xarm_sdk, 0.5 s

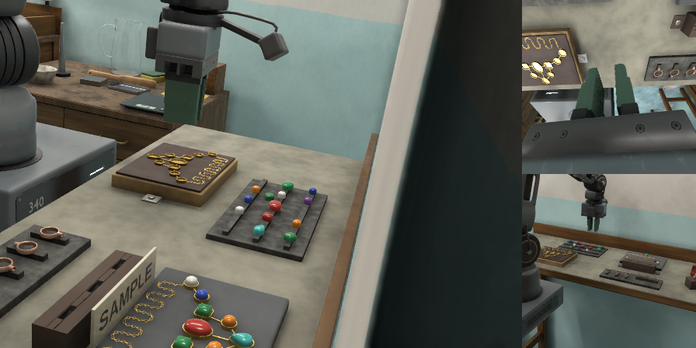R 423 -104 996, -1 -1 -100, 16 -99 0, 17. Camera 665 -718 1166, -20 92 -34, 96 26 14
arm.set_servo_cartesian([423.4, -104.5, 996.1, 179.7, 0.4, 9.0])
arm.set_gripper_position(155)

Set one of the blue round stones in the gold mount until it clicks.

arm.set_servo_cartesian([465.6, -20.7, 949.9, 180.1, 0.6, 14.5])
